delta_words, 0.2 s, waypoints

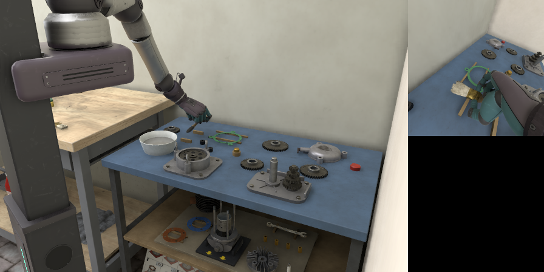R -23 510 1387, 14 93 35, 93 0 -37, 11, tips 18 28 107, 18 64 107, 6 44 66, -10 40 59, -21 40 53. Base. Camera 572, -1 38 92, 100 1 0

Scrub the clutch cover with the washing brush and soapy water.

R up 25 tipaway 0 close 11t500509496i501490496m500500498r500501498l500501499
